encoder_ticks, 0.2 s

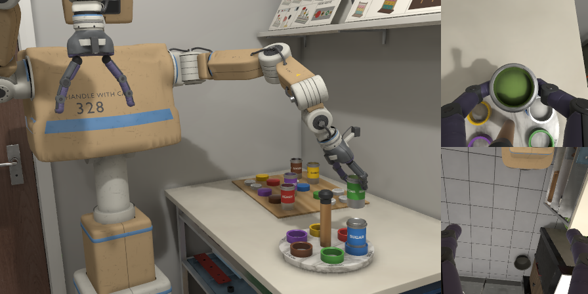R joints 142 -2 -120 71 -83 58 62, 394 -113 469, 0 0 -100, 0 100 0, 126, tips 0 -74 146, 0 74 147. L joints 96 35 -123 60 -79 -13 -67, 466 554 193, 3 56 -83, 100 -7 -1, 42, tips 0 29 146, 0 -29 146. Torso joints 620. Base. Camera 1365 -340 568, -86 46 -21, 48 88 -4
3658,2025,687,2856,1099,2703,2755,126,0,-74,146,0,74,147,3140,2445,643,2726,1146,1903,1280,42,0,29,146,0,-29,146,620,0,0,2048

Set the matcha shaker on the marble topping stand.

3658,2025,688,2857,1099,2703,2756,126,0,-74,146,0,74,147,3129,2359,654,2670,1137,1916,1279,27,0,15,142,0,-10,140,620,0,0,2048
